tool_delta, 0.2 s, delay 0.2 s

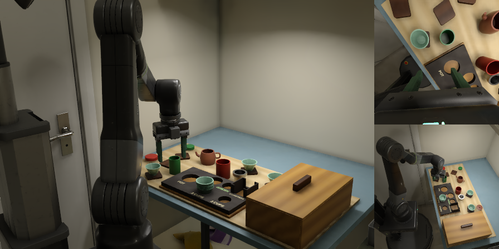R -65 527 1254, 0 100 2, 93 -1 36, 72. Base. Camera 641, -1 32 95, 100 3 0

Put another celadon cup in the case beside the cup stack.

R578462520501498500500 B500500500
